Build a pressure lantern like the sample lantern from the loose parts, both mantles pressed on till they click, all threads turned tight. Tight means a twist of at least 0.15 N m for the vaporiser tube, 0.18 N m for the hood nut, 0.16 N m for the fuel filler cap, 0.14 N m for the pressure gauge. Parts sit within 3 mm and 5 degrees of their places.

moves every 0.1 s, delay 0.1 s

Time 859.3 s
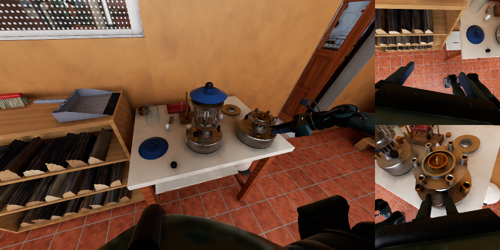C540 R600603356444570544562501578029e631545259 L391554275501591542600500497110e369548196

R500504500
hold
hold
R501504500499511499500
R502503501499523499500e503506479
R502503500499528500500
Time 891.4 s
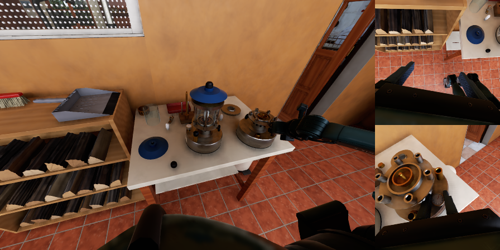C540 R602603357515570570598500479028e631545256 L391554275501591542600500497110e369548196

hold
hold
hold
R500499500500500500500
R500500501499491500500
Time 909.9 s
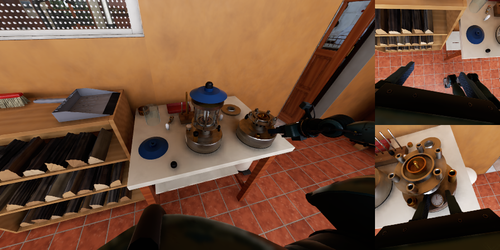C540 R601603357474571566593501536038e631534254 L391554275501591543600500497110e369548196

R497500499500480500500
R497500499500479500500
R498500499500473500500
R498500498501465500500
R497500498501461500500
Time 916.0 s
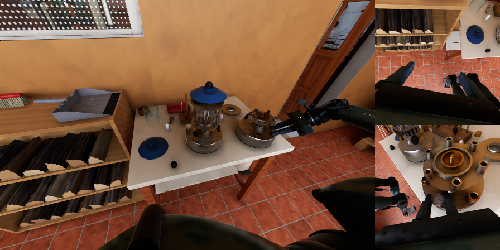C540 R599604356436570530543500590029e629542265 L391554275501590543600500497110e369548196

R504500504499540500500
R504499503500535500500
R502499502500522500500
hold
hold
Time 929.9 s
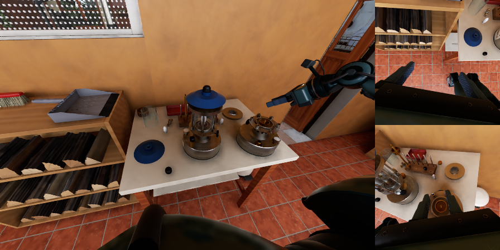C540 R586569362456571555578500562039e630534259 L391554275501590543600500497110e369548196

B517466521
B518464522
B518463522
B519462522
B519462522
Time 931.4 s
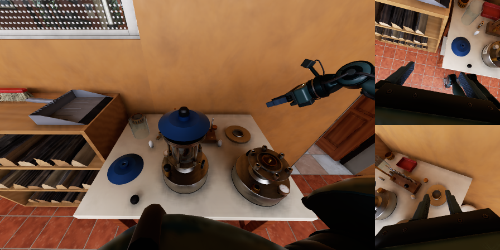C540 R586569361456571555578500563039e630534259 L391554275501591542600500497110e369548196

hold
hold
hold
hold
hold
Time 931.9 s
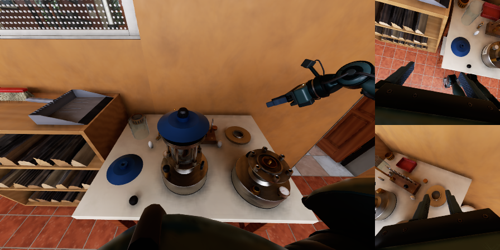C540 R586569362456571555578500563039e630534259 L391554275501591542600500497110e369548196

hold
R499501500
R494507503500498500500
R487515507500496500500
R480525512500494500500
R473532516500492500500
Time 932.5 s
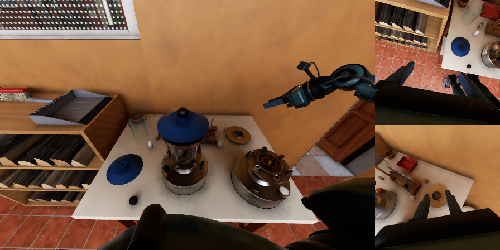C540 R582573364453570553576500566039e630538264 L391554275501591543600500497110e369548196

R469536518500490500500
R468537517501490500500
R468538517501490500500
R468538517500490500500
R468538518500490500500
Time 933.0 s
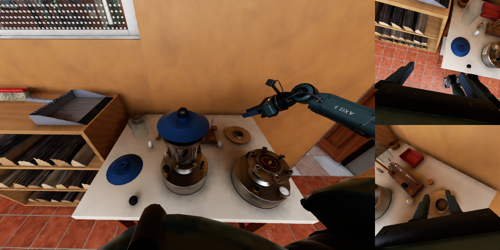C540 R565593373444570544562500579039e622557280 L391554275501590543600500497110e369548196

R468537517500491500500
R469536517501491501500
R472533516501491501500
R478526512500493500500
R485518508500496500500
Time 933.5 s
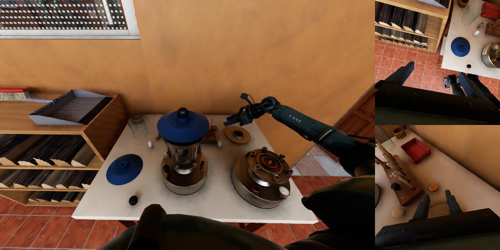C540 R549612381436569534547500588039e608571293 L391554275501591542600500497110e369548196

R493509504500498500500
R498503501
hold
hold
hold
R495504498
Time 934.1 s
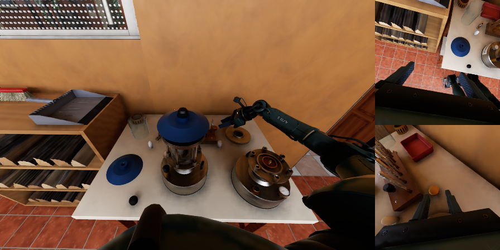C540 R546615383436569532544500590039e606572294 L391554275501591542600500497110e369548196

R490508498
R484512500
R482513503501501500500
R484512504
R489508505
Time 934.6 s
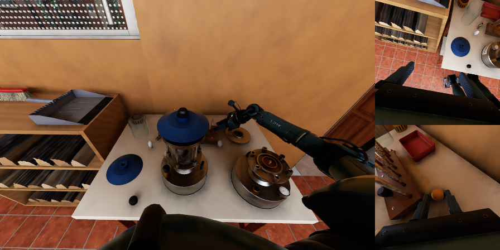C540 R539621383436569533545499589039e602575296 L391554275501591542600500497110e369548196

R494504503
R498501501
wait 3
R500500500500500500483
hold
hold
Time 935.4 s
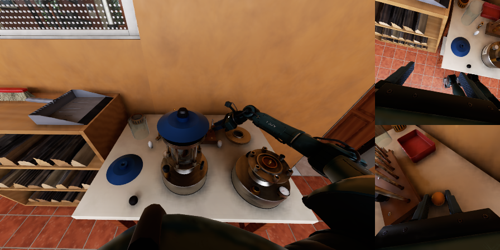C540 R537622384436569533545499589034e601576297 L391554275501591543600500497110e369548196

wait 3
R500500500500500500490
hold
hold
R500491500
R500479500
R500465500
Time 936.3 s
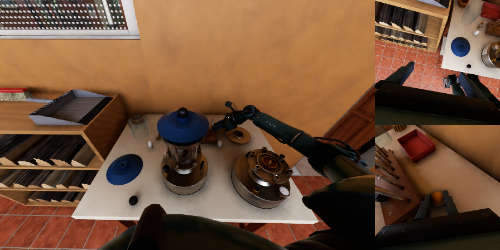C540 R537619384436569533545499589029e602574297 L391554275501591542600500497110e369548196

R500457500
R500451500
R500449500
R499447500
R499448500
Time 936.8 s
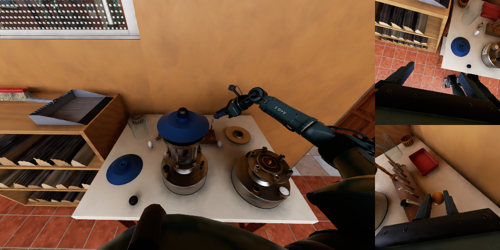C540 R537595384436569533545499589029e605565299 L391554275501591542600500497110e369548196

R500448500
R500449500
R500450500500499500500
R499454500
R499464500
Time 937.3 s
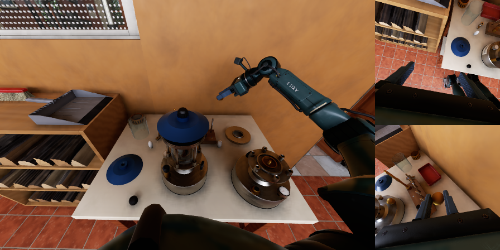C540 R537567384436570533545499589029e603555304 L391554275501591542600500497110e369548196

R500476500
R500488500
hold
R500500500
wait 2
B499502497
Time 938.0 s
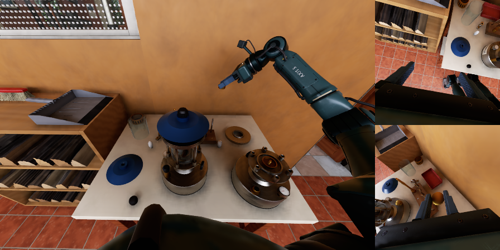C540 R537559384436570533545499589029e602553305 L391554275501591542600500497110e369548196

B496506491
B493511484
B490515478
B488519471
B486523466
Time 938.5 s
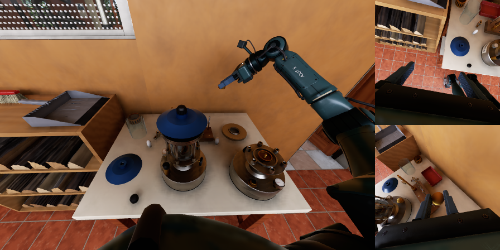C540 R537559384436569533545499589029e602553305 L391554275501591542600500497110e369548196

B484526461
B482530456
B481533451
B480535448
B479536445
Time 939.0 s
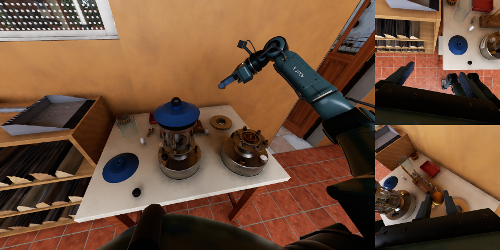C540 R537559384436569533545499589029e602553305 L391554275501591542600500497110e369548196

B477538443
B477539442
B477540441
B477540441
B477539442
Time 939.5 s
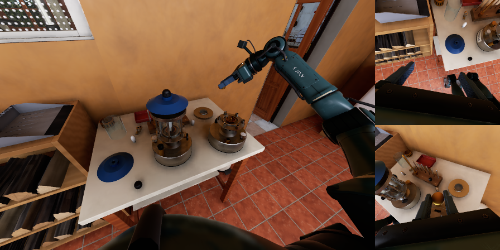C540 R537559384436569533545499589029e602553305 L391554275501591542600500497110e369548196

B478538444
B479537445
B480534448
B481531452
B482529457
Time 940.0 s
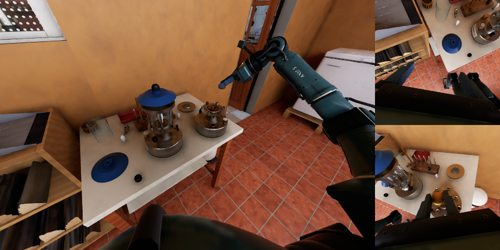C540 R537559384436569533545499589029e602553305 L391554275501591542600500497110e369548196

B484526462
B487522467
R500501500499500500500 B489518473
R501501501 B491514479
B494509485
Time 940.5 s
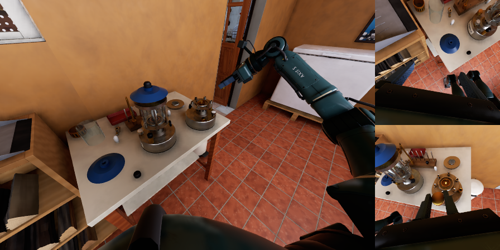C540 R537559384436570532545500589029e602553305 L391554275501591542600500497110e369548196

B497505492
hold
hold
hold
hold
R500501500 L500501500
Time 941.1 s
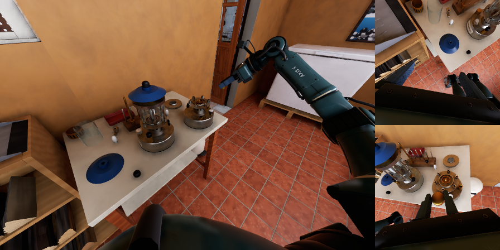C540 R537559384436570532545500589029e601553305 L391554275501591542600500497110e369548196

R500505500e500506500 L500506500e500506500
R500512500e500513500 L500512500e500513500
R500519500e500518500 L500518500e500519500
R500524500e501521499 L500523500e501521498
R500524500e501521499 L500525500e501522498
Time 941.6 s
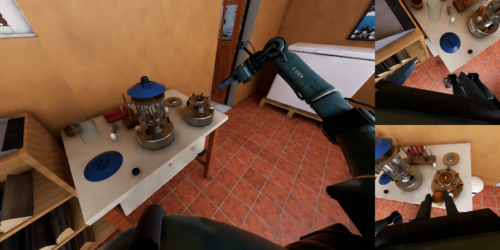C540 R537560384436570532545500589029e602553305 L391555275501590543600500497110e369549196

R500521500e501520500 L500522500e500520499
R500521500e500521500 L500521500e500521500
R500521500e500522500 L500521500e500521500
R500520500e500521500 L500520500e500521500
R500520500e500520500 L500521500e500521500
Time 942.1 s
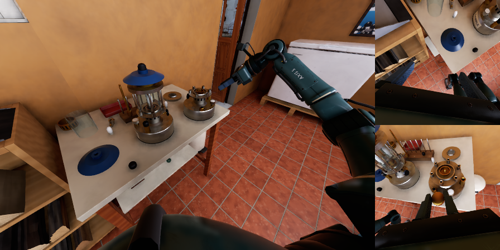C540 R537560384436570532545500589029e602553305 L392556275501591542600500497110e369549195

R500519500e500519500 L500519500e500520500
R500519500e500519500 L500518500e500518500
R500518500e500519500 L500518500e500518500
R500518500e500519500 L500519500e500519500
R500518500e500519500 L500519500e500519500
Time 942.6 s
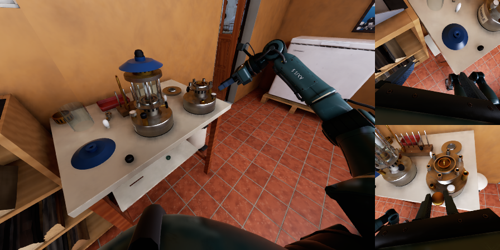C540 R537560384436570532545500589029e602554305 L392556275501590543600500497110e369549195

R500519500e500519500 L500519500e500519500
R500516500e499518501 L500515500e499517502
R500509500e499513501 L500509500e499513503
hold
hold
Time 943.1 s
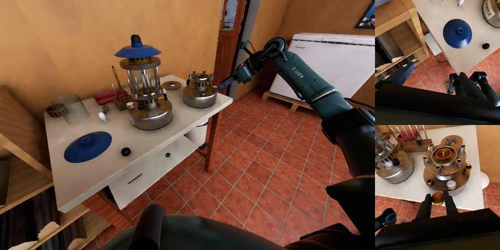C540 R537559384436570532545500589029e601553305 L392554275501590543600500497110e369549196

hold
hold
R500501500
R497501500500502500500
R489503499500506500500
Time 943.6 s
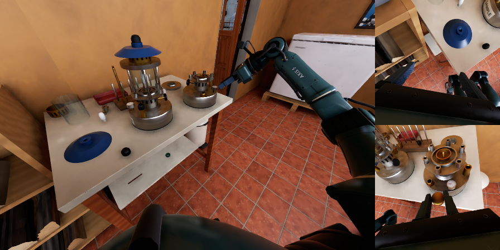C540 R537559384436570533546500589029e601553305 L392554275501591543600500497110e369549196

R479505499500511500500
R469507499500517500500
R466508499500519501500
R472507499500516501500
R482506499500511501500
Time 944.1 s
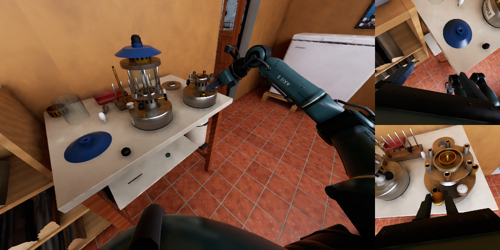C540 R522563384447569549568500573029e599555307 L392554275501591542600500497110e369549196

hold
hold
R500500500500500500500
hold
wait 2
R496502506
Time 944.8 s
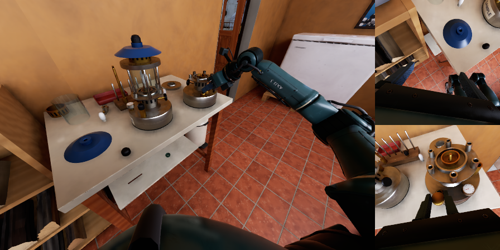C540 R520564384449569552572500570029e598555307 L392554275501591542600500497110e369549196

R492503512500500499500
R491505511
R494506507
R498507504
R500506502
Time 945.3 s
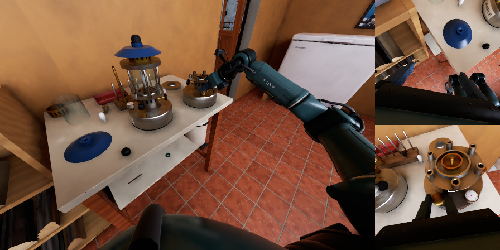C540 R517566388450569552572499570029e594556310 L392554275501591543600500497110e369549196

R500504500
hold
hold
R500503500
R500504500
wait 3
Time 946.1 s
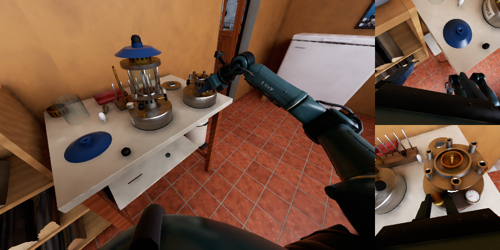C540 R517567388450569552572499570029e594556310 L392554276501590543600500497110e369549196

R500504500499512499500
R501504501499524499500
R501504501499528500500
R501504500499528500500
R501504500498528500500
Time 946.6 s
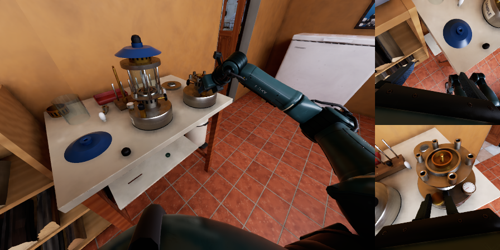C540 R518567389469569566590499543029e592556311 L392554276501590543600500497110e369549196

R501504500498528500500
R501504500499528500500
R501504499499526500500
R500504499499517501500
hold
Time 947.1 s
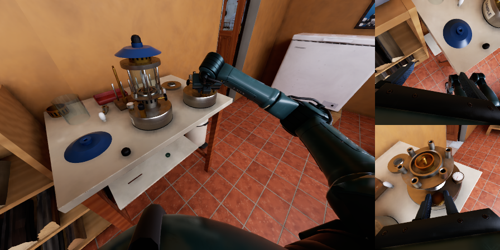C540 R519567389505568573600499494029e579555317 L392554275501591543600500497110e369549196

L500500500
hold
hold
R500501499498500500500
R500498500
hold
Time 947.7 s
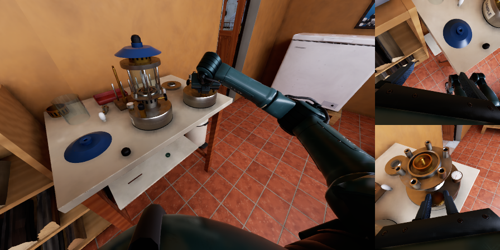C540 R519567389505569572600499493029e579554317 L391554275501591542600500497110e369549196

R500497500
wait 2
R501499500501513500500
R501501499500526500500e475487509
R501502499500531500500e471475510
R500502498500531500500e468469509
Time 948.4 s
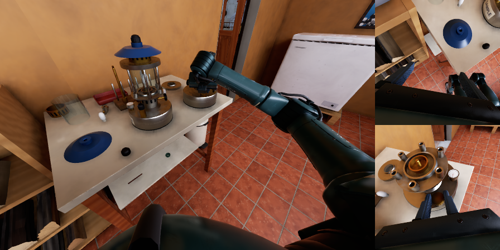C540 R519566389522569568595499469029e570548320 L391554275501591542600500497110e369549196

R500502498499531500500e464471506 Le500501502
R500502498499529500500e464476503
R499502498499518500500 Le500499497
R499502498500507500500
hold
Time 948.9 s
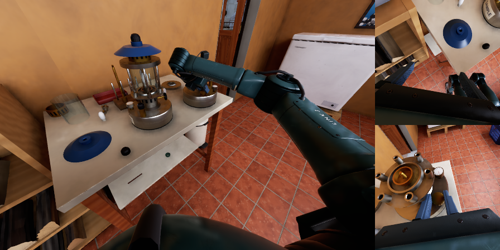C540 R520565389550569552572500431029e557538322 L391553275501591542600500497110e369548196

hold
R498502499499500500510
hold
hold
hold
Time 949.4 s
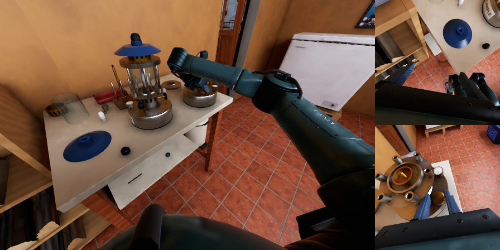C540 R520565388551569552572499431039e556538322 L391553275501591542600500497110e369548196

R500501500500497500500e507495499
R500500502500483500500e528489497
R500498503500468501500
R500500502500461501500
R498500501500459500500
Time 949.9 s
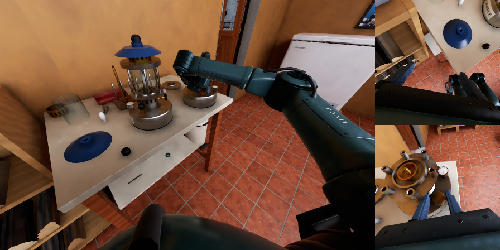C540 R520566389532569565590499456039e572537320 L391554275501590543600500497110e369548196

R497500500501459500500
R497500500501459501500
R498500500500459501500
R498500500500460500500
R498500499501460500500
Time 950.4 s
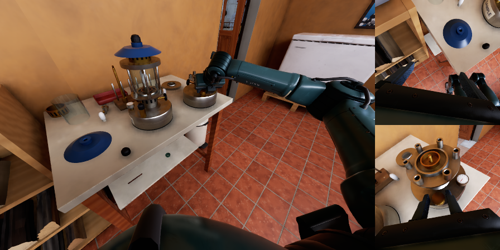C540 R518567389479570568595499530039e594541311 L391554275501590543600500497110e369548196

R498500499501461501500
R498500499500462501500
R498500499500463500500
R499500498501473500500
R499500498501488501500
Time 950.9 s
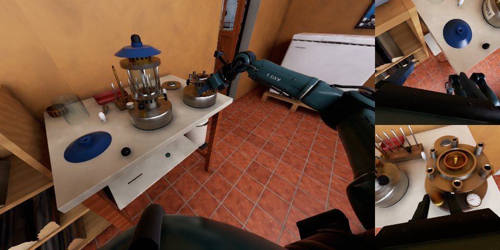C540 R517567388440570539555500584039e597545309 L391554275501591543600500497110e369548196

hold
hold
hold
hold
R500500500500500500479
hold
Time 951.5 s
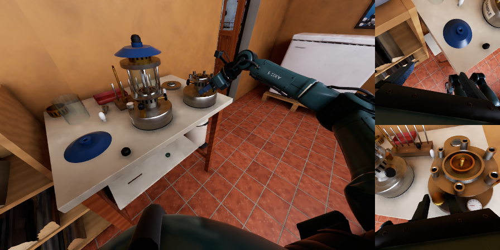C540 R517567388438569536550500587036e597545309 L391554275501591542600500497110e369548196

hold
hold
R500500500500504500500
R500500501499518499500
R501500502499531499500
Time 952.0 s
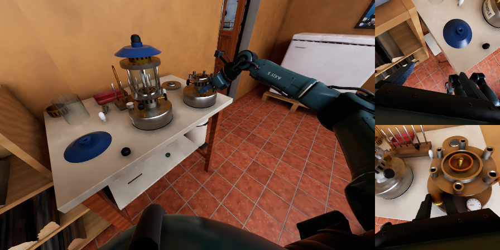C540 R517567388443570543560499580029e597544309 L391554275501591543600500497110e369548196

R501500502499536500500
R501500502500537501500
R501500501500538500500
R502501501499539500500
R502501501499539501500
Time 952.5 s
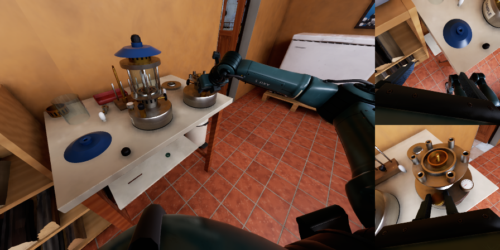C540 R518567389484569570597499523029e591539312 L391554275501591542600500497110e369548196

R502501500499538501500
R502501500499539501500
R502501499499539501500
R502501499499539500500
R501501498499537500500
